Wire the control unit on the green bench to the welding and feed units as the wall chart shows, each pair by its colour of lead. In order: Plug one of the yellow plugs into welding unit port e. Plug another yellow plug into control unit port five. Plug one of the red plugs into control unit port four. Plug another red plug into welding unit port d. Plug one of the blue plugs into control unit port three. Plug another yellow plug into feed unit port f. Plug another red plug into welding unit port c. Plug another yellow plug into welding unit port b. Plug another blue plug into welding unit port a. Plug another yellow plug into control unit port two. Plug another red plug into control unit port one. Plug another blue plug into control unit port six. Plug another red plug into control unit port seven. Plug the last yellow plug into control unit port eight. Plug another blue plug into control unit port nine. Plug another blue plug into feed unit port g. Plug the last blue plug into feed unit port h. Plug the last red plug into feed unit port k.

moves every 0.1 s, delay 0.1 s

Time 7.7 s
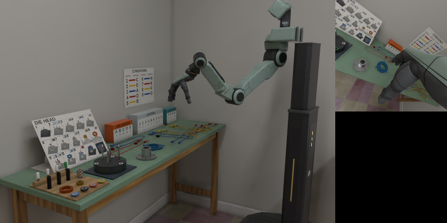C510 R516558691499600500423500564115t519487648i527625649m505626650r484626645e600555709

hold
Rm500498500
Ri497500500m500477498r500488501
Ri495500500m501448482r500451492
Ri493500499m502436455r502430465
Rm502454450r503441438
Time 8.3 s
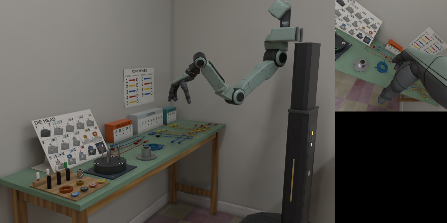C510 R516558691499600500423500564091t519487648i522623649m506572630r483575635e600555709

Rm502480465r504473445
Rm501496486
Rm500498492r500500491
Rm500500494
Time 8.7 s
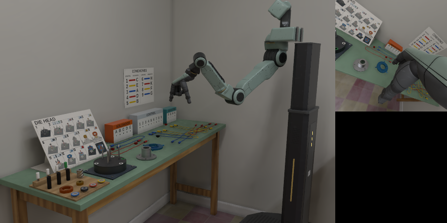C510 R516558691499600500423499564081t520487647i520621650m508553594r487548580e600555709

B501500502
B504500506
B508500513
B511500519
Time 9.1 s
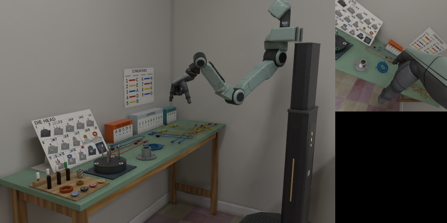C510 R516557689499600500422499562081t520487647i520621650m508553590r487548580e599555708

B515500525
R500500499 B518501531
B522501537
B525501541
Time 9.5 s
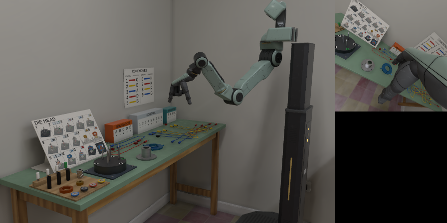C510 R515558677499600500416499554081t520487647i520621650m508553590r487548580e597555705

B528501546
B530501551
B533502555
R500500499 B535502559
